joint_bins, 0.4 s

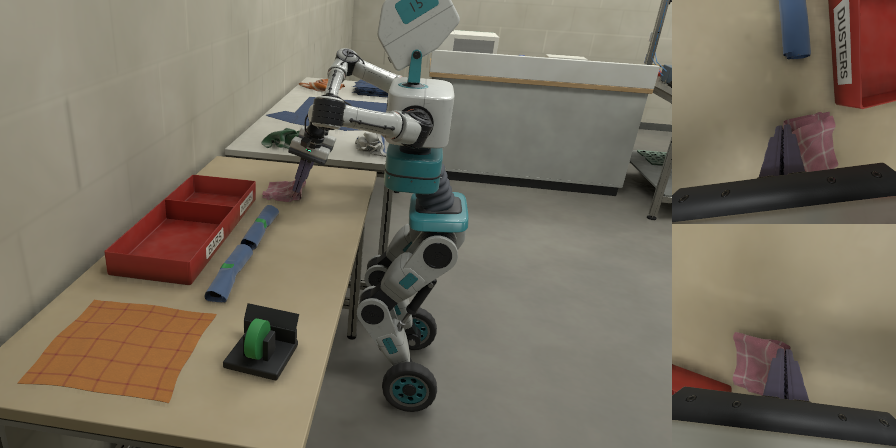R joints 111 11 -114 109 87 -62 7, 429 15 55, 27 9 -96, -96 0 -27, 2. L joints 110 40 -115 124 79 -70 -5, 427 150 54, 27 0 -96, 96 0 27, 2. Torso joints 294. Base. Camera 43 1951 770, 12 -90 -42, -99 -16 5

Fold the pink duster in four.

127 123 119 146 107 134 157 0 120 130 120 148 103 130 153 0 129 128 128 128
